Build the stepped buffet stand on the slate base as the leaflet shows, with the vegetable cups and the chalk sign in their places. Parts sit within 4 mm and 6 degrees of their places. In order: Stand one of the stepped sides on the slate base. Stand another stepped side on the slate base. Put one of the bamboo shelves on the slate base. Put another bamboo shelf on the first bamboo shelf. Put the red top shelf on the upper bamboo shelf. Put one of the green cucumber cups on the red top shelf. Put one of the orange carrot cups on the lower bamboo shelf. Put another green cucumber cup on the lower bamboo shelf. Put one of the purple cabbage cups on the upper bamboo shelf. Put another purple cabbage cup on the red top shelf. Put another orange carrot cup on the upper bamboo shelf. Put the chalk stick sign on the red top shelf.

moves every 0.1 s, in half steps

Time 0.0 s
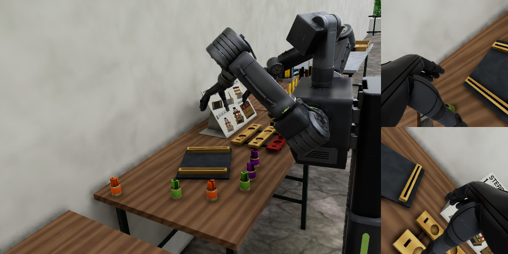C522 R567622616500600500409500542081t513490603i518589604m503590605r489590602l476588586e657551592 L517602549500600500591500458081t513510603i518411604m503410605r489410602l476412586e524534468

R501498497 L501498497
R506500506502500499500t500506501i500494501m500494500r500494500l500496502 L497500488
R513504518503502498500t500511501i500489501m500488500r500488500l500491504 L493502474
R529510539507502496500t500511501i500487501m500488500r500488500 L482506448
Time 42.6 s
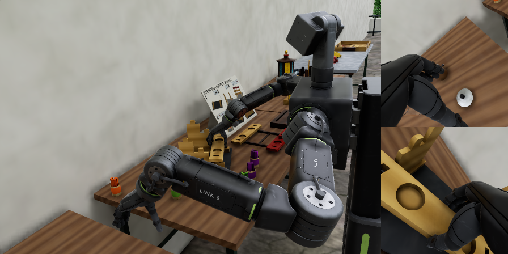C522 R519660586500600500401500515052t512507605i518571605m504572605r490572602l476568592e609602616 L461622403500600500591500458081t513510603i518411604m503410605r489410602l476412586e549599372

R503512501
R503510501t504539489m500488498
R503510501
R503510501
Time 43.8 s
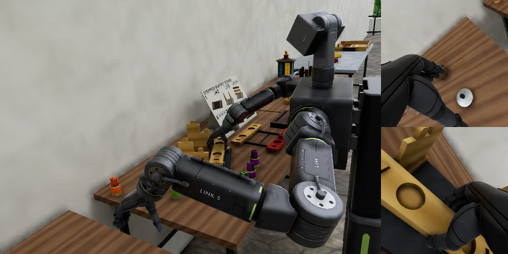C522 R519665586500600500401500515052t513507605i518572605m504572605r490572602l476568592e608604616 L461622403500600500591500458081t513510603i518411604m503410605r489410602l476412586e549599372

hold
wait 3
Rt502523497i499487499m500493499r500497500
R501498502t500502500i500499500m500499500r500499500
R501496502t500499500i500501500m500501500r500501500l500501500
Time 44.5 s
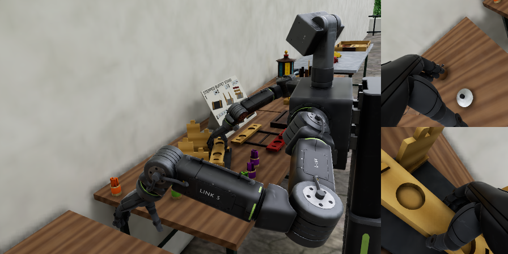C522 R519665586500600500401500515053t513507605i518572605m504572605r490572602l476568592e608604616 L461622403500600500591500458081t513510603i518411604m503410605r489410602l476412586e549599372

Rt500499500i500502500m500502500r500502500l500502500
R503494501t500499500i500502500m500502500r500503500l500503500
R503492501t500499500i500503500m500503500r500503500
R502484499t500492499i500507500m500507500r500508500l501506499
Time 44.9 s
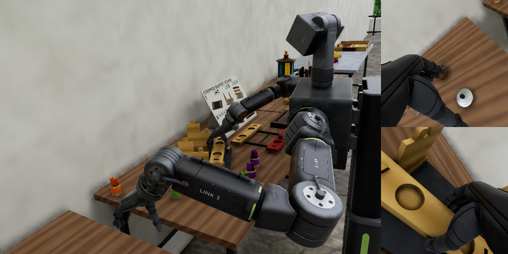C522 R519664587500600500401500515059t513504605i518575605m504575605r490575602l476571592e608603616 L461622403500600500591500458081t513510603i518411604m503410605r489410602l476412586e549599372

R503472501t500489499i500510500m500512500r500512500l501510497
R506442506t500490500i499511499m500512500l500511496
R513414518500504500500i499506499m500506500
R529412543500508500500t500499500i499500500m499500500r500501500
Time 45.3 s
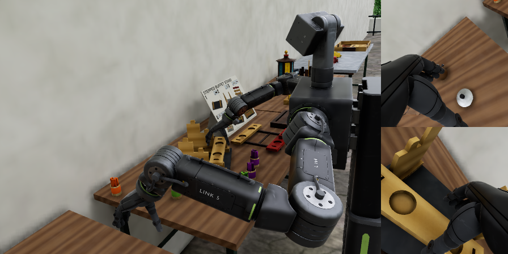C522 R519656588500600500401500516081t513492604i518587605m504588605r490587602l477582588e610600617 L461622403500600500591500458081t513510603i518411604m503410605r489410602l476412586e549599372

R545428569500512500500r500499500
R558464591500516500500
R567498604500518500500
R570520610500518500500
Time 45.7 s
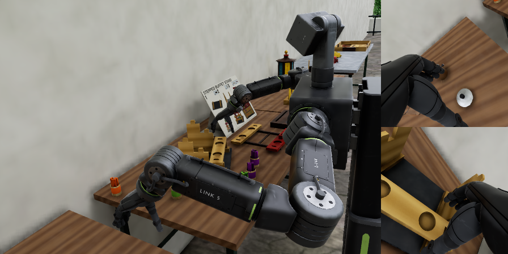C522 R528647601500600500403500524080t513493604i517585605m503586605r490586602l476583588e623596617 L461622403500600500591500458081t513510603i518411604m503410605r489410602l476412586e549599372

R570530610502520499500
R570532610502520499500
R569534608502520499500
R570534610500520500500
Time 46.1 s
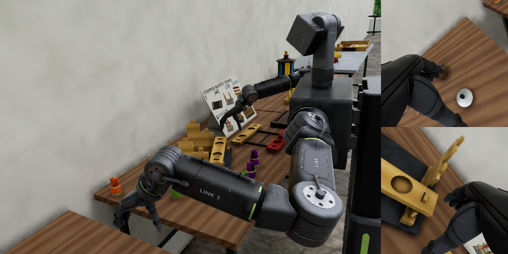C522 R539653620500600500406500535080t513493604i517585605m503586605r490586602l476583588e635594615 L461622403500600500591500458081t513510603i518411604m503410605r489410602l476412586e549599372

R569534608500520500500
R570534610500520500500
R569534608502518499500
R570534610502518499500
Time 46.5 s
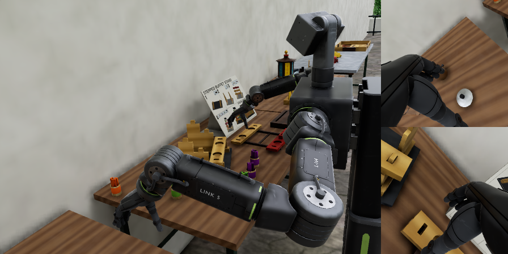C522 R551659639500600500411500546080t513493604i517585605m503586605r490586602l476583588e642593613 L461622403500600500591500458081t513510603i518411604m503410605r489410602l476412586e549599372

R568534606503518501500
R565534601501520502500
R558534591501518502500
R542536564
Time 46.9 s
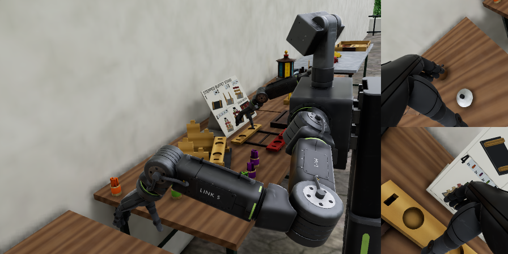C522 R562665656499600500417500555080t513493604i517585605m503586605r490586602l476583588e643593612 L461622403500600500591500458081t513510603i518411604m503410605r489410602l476412586e549599372

R525534536502506499500
R511524514
hold
hold
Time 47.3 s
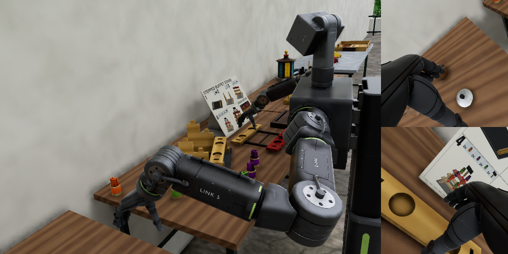C522 R565670661500600500418500557080t513493604i517585605m503586605r490586602l476583588e642594613 L461622403500600500591500458081t513510603i518411604m503410605r489410602l476412586e549599372

hold
R501520497t500505501i500497500m500498500r500498500l500489504
R499540498t500507501i500495500m500496500r500496500l501485504
R499550498i500495500m500496500
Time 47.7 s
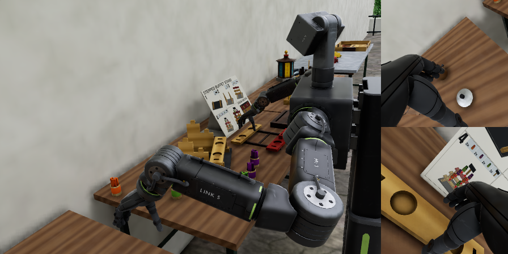C522 R565673661500600500418500557074t513496605i517582605m503584605r490584602l477574591e641595613 L461622403500600500591500458081t513510603i518411604m503410605r489410602l476412586e549599372

R499542498t500504500i500495500m500496500r500496500l500493501
R501526497t499503500i500495500m500495500r500496500l500495500
Ri500495500r500496500l500496500
Rt500503500i500495500m500495500r500496500l500496500
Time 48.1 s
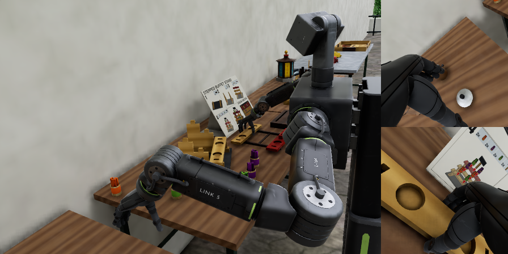C522 R564678661500600500418500557063t512501605i517576605m503578605r490579602l477565592e638597614 L461622403500600500591500458081t513510603i518411604m503410605r489410602l476412586e549599372

R502500499i500495500m500495500r500496500l500496500
Rt500503500i500495500m500495500r500496500l500496500
Ri500495500m500495500r500496500l500496500
Rt500498500i500501500m500495500r500496500l500495500
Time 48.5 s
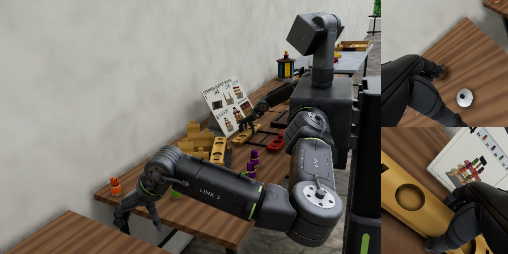C522 R564679661500600500418500557056t513503605i517571605m503572605r490574602l477561592e638597614 L461622403500600500591500458081t513510603i518411604m503410605r489410602l476412586e549599372

Rm500495500r499496500l500495500
Rt500506500i500497500m500499500r499493500l500509500
Rt501523498i500488499m500496499l500510500
Rt502537493i500481497m500493498r500496499
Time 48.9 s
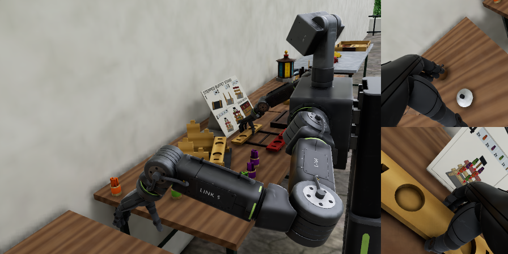C522 R564679661500600500418500557054t513504605i517570605m503570606r489570603l477565592e638597614 L461622403500600500591500458081t513510603i518411604m503410605r489410602l476412586e549599372

R502498499t502540492i500480497m501490498r501494499
Rt502540490i500477496m501487497
Rl500498500
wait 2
R502484499
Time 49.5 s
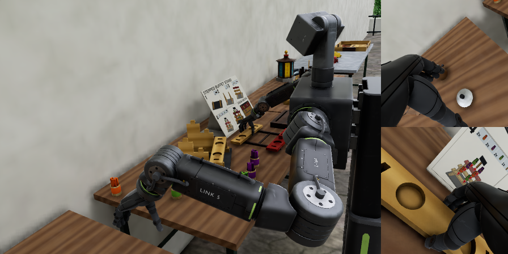C522 R564679661500600500418500557052t514506605i518570605m504570605r489570602l477565592e638597614 L461622403500600500591500458081t513510603i518411604m503410605r489410602l476412586e549599372

R501464497
R494432490
R485406479500496500500
R471394461500492500500
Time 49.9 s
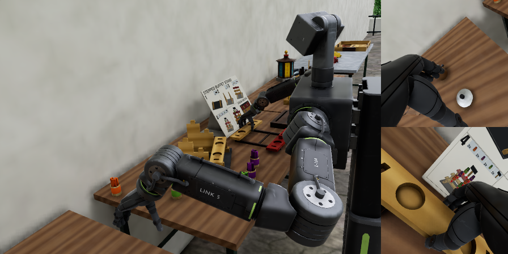C522 R563669659500600500418500557052t514506605i518570605m504570605r490570602l477565592e642594613 L461622403500600500591500458081t513510603i518411604m503410605r489410602l476412586e549599372

R455396443500488500500
R439414425500486500500
R428434410500484500500t500539490
R421450403500482500500
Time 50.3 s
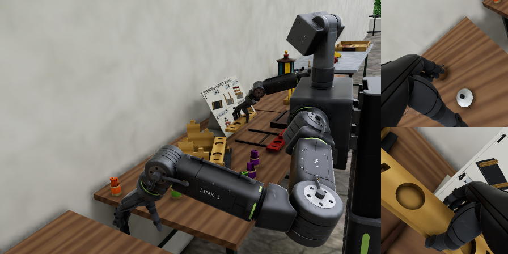C522 R554654648500600501414500551052t514506605i518570605m504570605r490570602l477565592e643592612 L461622403500600500591500458081t513510603i518411604m503410605r489410602l476412586e549599372

R419460400500480500500
R418464398500480500500
R418464398498480501500
R420464397498480501500
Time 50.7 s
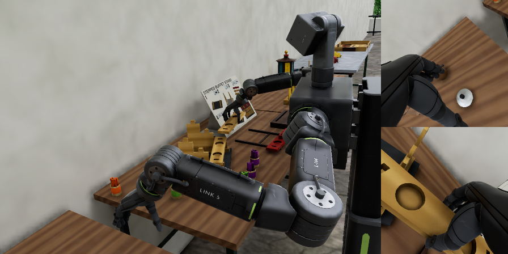C522 R539648631500600501408500540052t513505605i518570605m504570605r490570602l477565592e635594615 L461622403500600500591500458081t513510603i518411604m503410605r489410602l476412586e549599372

R418464398500480500500e427508515
R418466398500482500500
R418464398501482502500
R420466397499480503500
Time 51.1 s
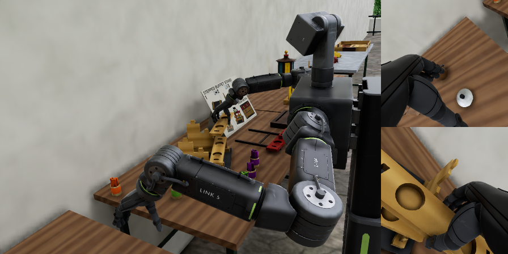C522 R525642614500600501405500530052t513505605i518570605m504570605r490570602l477565592e622596617 L461622403500600500591500458081t513510603i518411604m503410605r489410602l476412586e549599372

R419466400498480501500
R419470400500480500500
R421478406500482500500
R431508423501484502500
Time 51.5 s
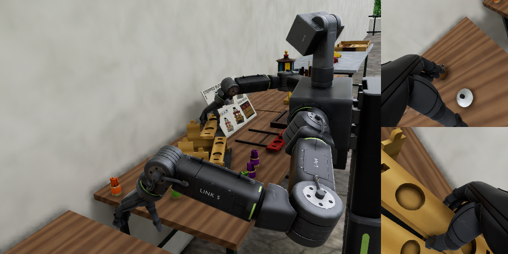C522 R512638598500600501402500520052t513505605i518570605m504570605r490570602l477565592e605598616 L461622403500600500591500458081t513510603i518411604m503410605r489410602l476412586e549599372

R445536445
R467548469500494500500e460518489
R484542489e480512494
R494524499
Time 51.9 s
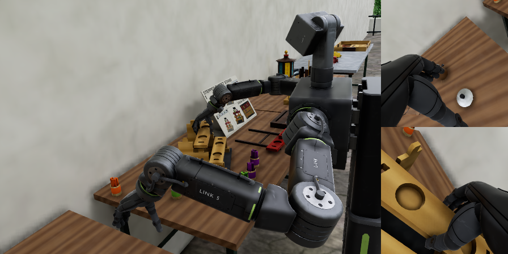C522 R503644589500600501401500514052t513505605i518570605m504570605r490570602l477565592e596601614 L461622403500600500591500458081t513510603i518411604m503410605r489410602l476412586e549599372

R501510502
hold
hold
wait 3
R504496502
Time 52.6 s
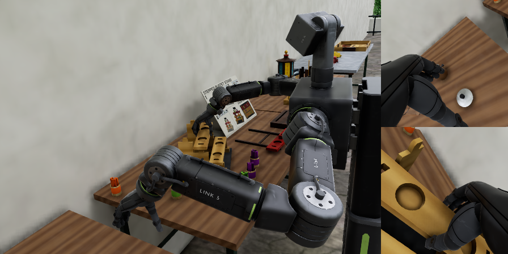C522 R502645589500600501401500514052t513505605i518570605m504570605r490570602l477565592e596601614 L461622403500600500591500458081t513510603i518411604m503410605r489410602l476412586e549599372

hold
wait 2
R503500501
R500502500498500501500
R500506500497500502500
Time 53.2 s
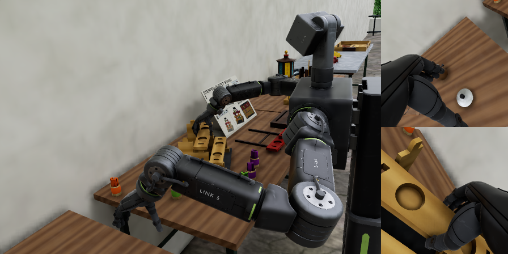C522 R503645589500600501401500514052t513505605i518570605m504570605r490570602l477565592e596601614 L461622403500600500591500458081t513510603i518411604m503410605r489410602l476412586e549599372

R500510500
R503512501
R503512501
R503512501
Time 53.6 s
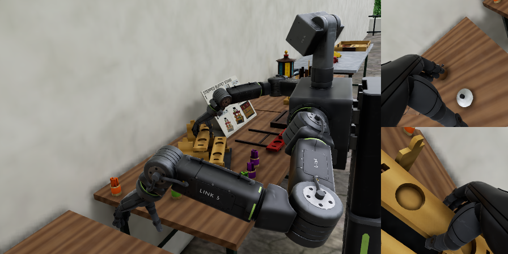C522 R502647589499600500401499514052t513505605i518570605m504570605r490570602l477565592e596602614 L461622403500600500591500458081t513510603i518411604m503410605r489410602l476412586e549599372

R502512499
R503512501
R503512501
R503512501
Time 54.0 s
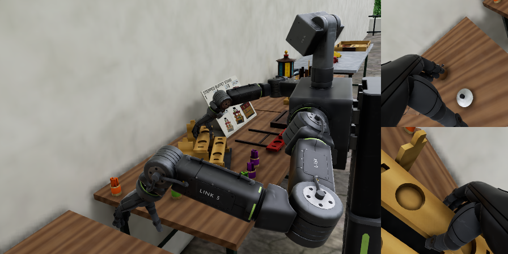C522 R502650589499600500401499514052t513505605i518570605m504570605r490570602l477565592e596603614 L461622403500600500591500458081t513510603i518411604m503410605r489410602l476412586e549599372

R503512501
R503512501
R503512501
R502512499
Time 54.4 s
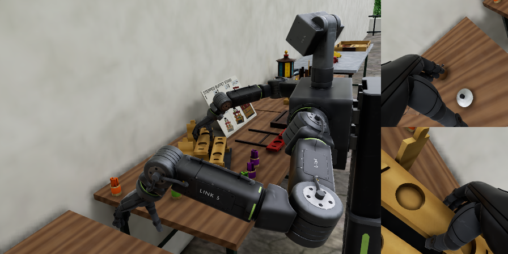C522 R502652589499600500401499514052t513505605i518570605m504570605r490570602l477565592e596604614 L461622403500600500591500458081t513510603i518411604m503410605r489410602l476412586e549599372

hold
hold
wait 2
R503500501
hold
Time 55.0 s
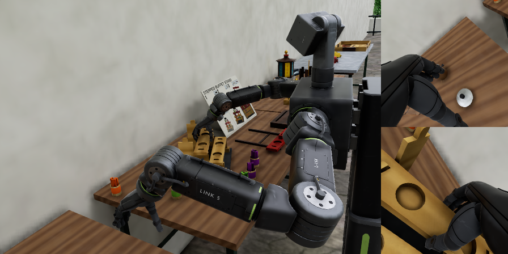C522 R502652589499600500401499514052t513505605i518570605m504570605r490570602l477565592e596605614 L461622403500600500591500458081t513510603i518411604m503410605r489410602l476412586e549599372

hold
R503500501
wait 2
Rt500521498i499488499m500494500r501497500
R503498501t499500500i500499500m500499500r500499500
Rt500499500i500501500m500501500r500501500l500501500
R503496501t500499500i500502500m500502500r500502500l500502500
R503494501t500499500i500502500m500502500r500503500l500503500
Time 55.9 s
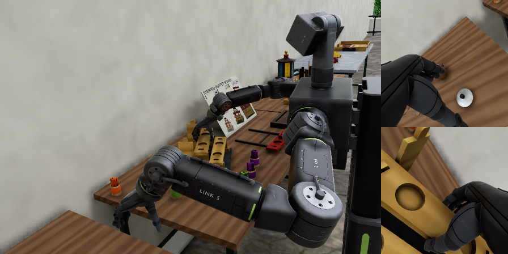C522 R502652589500600500401500514057t513502605i517571605m503571605r490571602l477566592e596605614 L461622403500600500591500458081t513510603i518411604m503410605r489410602l476412586e549599372

R503492501t500498500i500503500m500503500r500503500l500504500
R503484501t500494500i500508500m500508500r500508500l500512498
R503472501t500491499i500512500m500513500r500511500l500516496
R512442504500502500500i500508501r500510500l500513496
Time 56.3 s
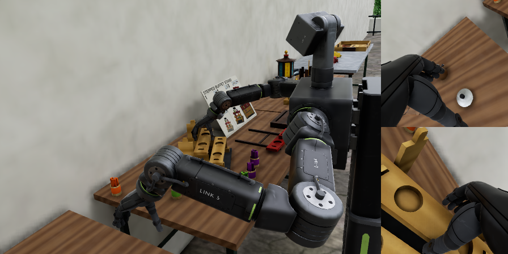C522 R502650589499600500401499514071t513496604i518580606m503580606r490580602l476578590e596604614 L461622403500600500591500458081t513510603i518411604m503410605r489410602l476412586e549599372

R525420510500504500500t500496500i500505500r500506500l500507497
R557428524500508500500r500503500
R588456535500512500500
R610492545500514500500t500501500
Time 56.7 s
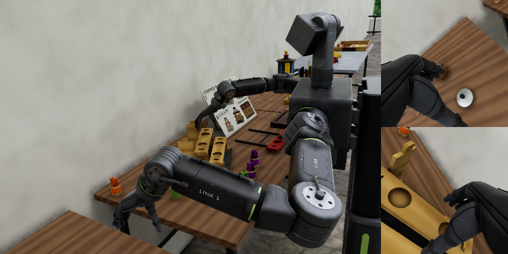C522 R510639592499600500402499518081t513492604i518585606m503586605r489586602l476585587e604599616 L461622403500600500591500458081t513510603i518411604m503410605r489410602l476412586e549599372

R618518547499514498500
R619532549499514498500
R619538549499516498500
R619540549499516498500
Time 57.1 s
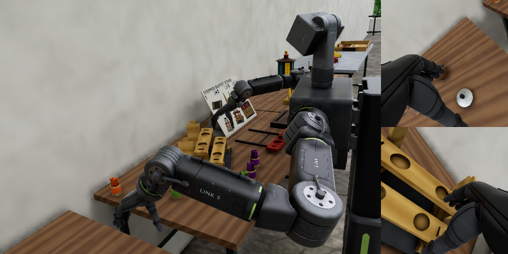C522 R529643601499600500404499526080t513493604i518585606m503586605r489586602l476585587e625597617 L461622403500600500591500458081t513510603i518411604m503410605r489410602l476412586e549599372

R618540547499516498500
R618538547499514498500
R618538547499514498500
R618538547500514500500
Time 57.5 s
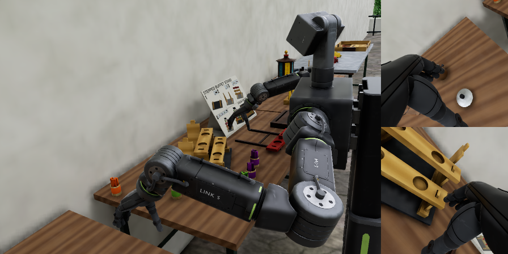C522 R550650609499600500406500535080t513493604i518585606m503586605r490586602l476585587e645591612 L461622403500600500591500458081t513510603i518411604m503410605r489410602l476412586e549599372

R619536549500516500500e592460450
R618536547500516500500e585460447
R617536548499516498500e573466448
R618538547501516497500
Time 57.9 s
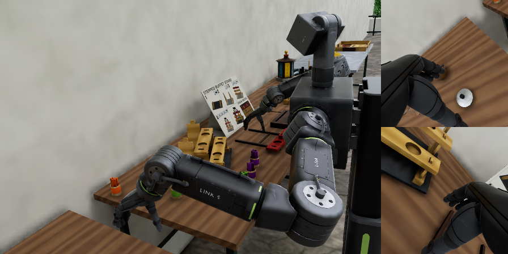C522 R569656617499600500410499543080t513493604i518585606m503586605r490586602l476585587e660584603 L461622403500600500591500458081t513510603i518411604m503410605r489410602l476412586e549599372

R618538547501516497500
R618538547500516500500
R617538548500514500500
R611536547500514500500
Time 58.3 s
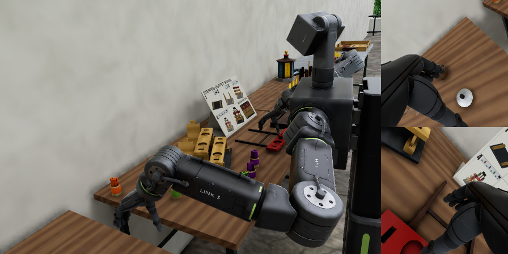C522 R589663625499600500414499551080t513493604i518585606m503586605r490586602l476585587e669578594 L461622403500600500591500458081t513510603i518411604m503410605r489410602l476412586e549599372

R603532542501512497500
R581524532501510497500
R556516522500508500500
R529510513
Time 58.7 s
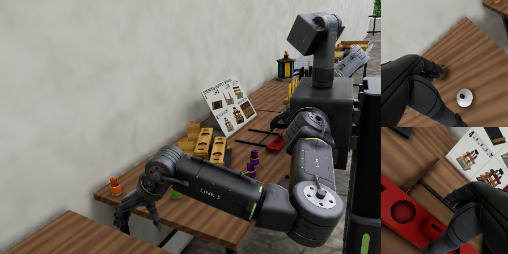C522 R604667631500600500418500557080t513493604i518585606m503586605r490586602l476585587e671573591 L461622403500600500591500458081t513510603i518411604m503410605r489410602l476412586e549599372

R513504506500502500500
hold
hold
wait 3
R499500498
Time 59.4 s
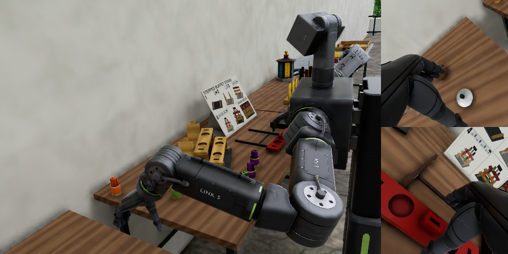C522 R606668632500600500418500557080t513493604i518585606m503586605r490586602l476585587e671573591 L461622403500600500591500458081t513510603i518411604m503410605r489410602l476412586e549599372

hold
hold
hold
R499526498t500504501m500497500r500498500l500498501
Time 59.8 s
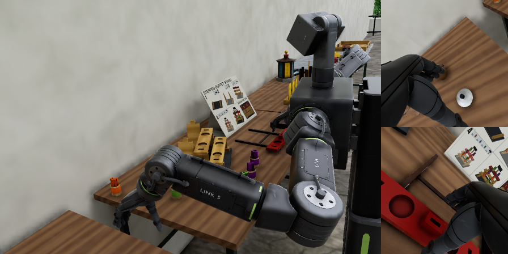C522 R605668632500600500418500557080t513493604i518585606m503586605r490586602l476585587e671573591 L461622403500600500591500458081t513510603i518411604m503410605r489410602l476412586e549599372

R499548498t500507501i500497500m500495500r500496500l500496502
R500556500t500506500m500495500r500496500
R500548500i500497500m500495500r500496500
R500530500t500503500i500497500m500495500r500496500l501497501
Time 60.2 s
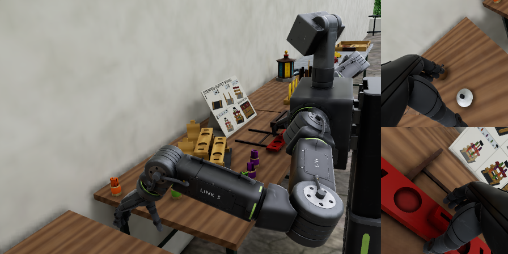C522 R605676632500600500418500557069t513500605i517582606m503580605r490581602l476581589e672581592 L461622403500600500591500458081t513510603i518411604m503410605r489410602l476412586e549599372

Rt500505500i500497500m500495500r500496500
Rt500505500i500497500m500495500r500496500
Rt500504500i500497500m500495500r500496500l500495502
Rt500504500i500497500m500495500r500496500l500490502
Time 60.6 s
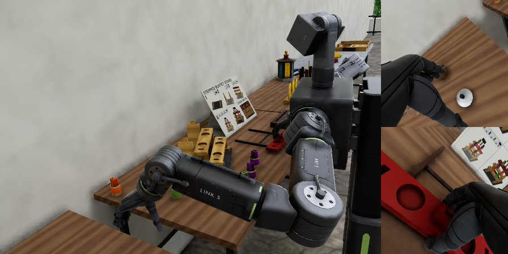C522 R605678632500600500418500557060t513504605i517578606m503575605r490577602l477579590e672583593 L461622403500600500591500458081t513510603i518411604m503410605r489410602l476412586e549599372

Rt500504500m500500499r500495500
Rt499500500i500497500m500501500r500495500
Rr500495500l500497500
Ri500497499r500501500l500496500
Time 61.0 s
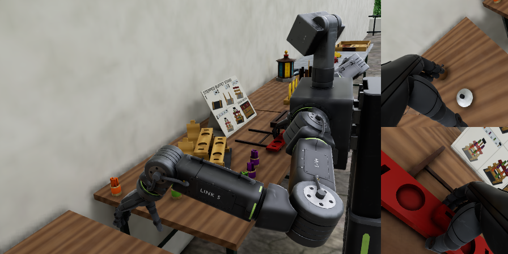C522 R605678632500600500418500557058t513504605i517574606m503574605r490572602l477568592e672583593 L461622403500600500591500458081t513510603i518411604m503410605r489410602l476412586e549599372

Ri500497500
Ri500496500l500497500
Rt500507500m500498500r500499500l500504500
Rt501523498i500489499m500494499r500498500
Rt503537493i500482498m500490499r500496500
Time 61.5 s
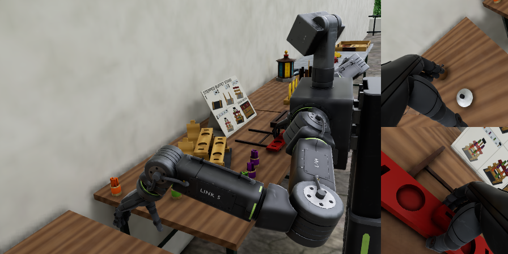C522 R605678632500600500418500557053t513507605i517572605m503573605r490573602l477569592e672583593 L461622403500600500591500458081t513510603i518411604m503410605r489410602l476412586e549599372

Rt503539490i500479497m500490498r500495500
Rt503539489i500476496m500488498r500494500
Rm500487498l500498500
hold
Ri499476496
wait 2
R500484500
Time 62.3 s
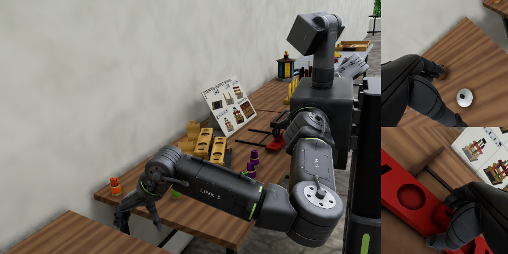C522 R605678632500600500418500557052t513508605i517572605m503572605r489573602l477568592e672583593 L461622403500600500591500458081t513510603i518411604m503410605r489410602l476412586e549599372

R493468497
R466450486500496500500
R433440475500492500500
R405438465500488500500e486502516
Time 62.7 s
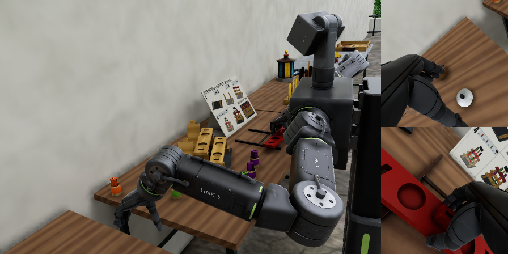C522 R600671630500600500417500556052t514508605i517572605m503572605r489572603l477568592e671579593 L461622403500600500591500458081t513510603i518411604m503410605r489410602l476412586e549599372

R389442461500488500500
R383444459500486500500
R380446459500486500500
R381446456500486500500
